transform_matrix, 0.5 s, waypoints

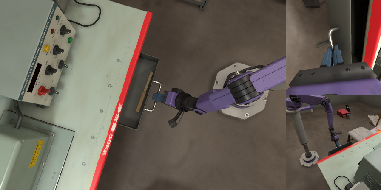R 523 280 34, 69 0 -72, 72 0 69, 10. Camera 543 398 1056, 4 -11 -99, -95 -30 0
matrix: -0.003 0.725 0.689 0.523 1.000 0.004 0.000 0.280 -0.003 0.689 -0.725 0.034; gripper: 0.010

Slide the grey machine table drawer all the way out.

matrix: -0.005 0.751 0.660 0.431 1.000 0.003 0.004 0.279 0.001 0.660 -0.751 0.033; gripper: 0.000
